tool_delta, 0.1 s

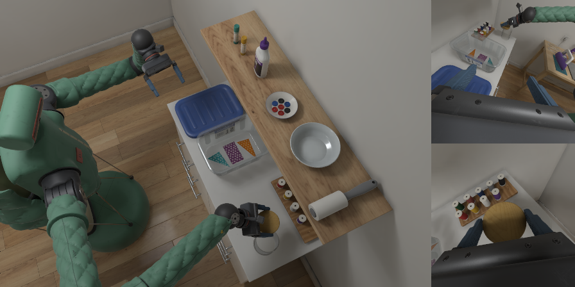R 168 1254 251, 74 67 4, 5 1 -100, 88. L -209 1102 759, 49 46 -74, -80 -10 -59, 110. Camera 1402, -2 91 42, 100 2 0

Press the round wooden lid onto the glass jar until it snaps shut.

R497539500496500502473 L500500500500500500500
